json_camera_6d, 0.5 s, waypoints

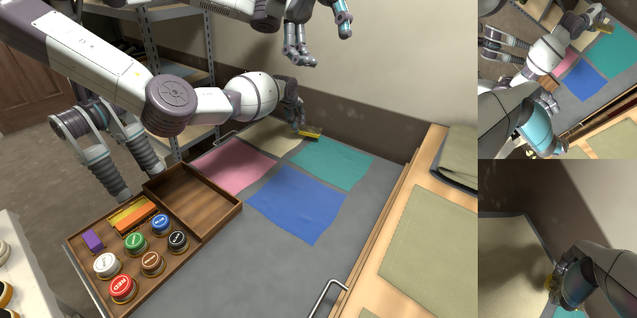R 259 -143 1020, 32 81 49, 43 -58 69, 29, tips 21 32 153, 30 81 154, 6 82 154. L 171 -226 459, 31 93 -20, 57 -35 -74, 59, tips 22 -18 153, 30 -97 154, 5 -98 155. Base. Camera 606, -2 -77 -64
{"right": {"position": [0.259, -0.143, 1.020], "rotation": [-0.842, 0.012, 0.539, 0.432, -0.584, 0.687], "gripper": 0.029, "thumb": [0.021, 0.032, 0.153], "index": [0.030, 0.081, 0.154], "middle": [0.006, 0.082, 0.154]}, "left": {"position": [0.171, -0.226, 0.459], "rotation": [0.760, -0.112, 0.640, 0.573, -0.348, -0.742], "gripper": 0.059, "thumb": [0.022, -0.018, 0.153], "index": [0.030, -0.097, 0.154], "middle": [0.005, -0.098, 0.155]}, "base": [0.000, 0.000, 0.000]}

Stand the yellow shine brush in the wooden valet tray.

{"right": {"position": [0.198, -0.138, 0.930], "rotation": [-0.830, -0.163, 0.534, 0.505, -0.626, 0.594], "gripper": 0.014, "thumb": [0.022, 0.048, 0.149], "index": [0.030, 0.072, 0.152], "middle": [0.006, 0.076, 0.152]}, "left": {"position": [0.170, -0.226, 0.459], "rotation": [0.760, -0.113, 0.640, 0.573, -0.347, -0.742], "gripper": 0.059, "thumb": [0.022, -0.018, 0.153], "index": [0.030, -0.097, 0.154], "middle": [0.005, -0.097, 0.154]}, "base": [0.000, 0.000, 0.000]}
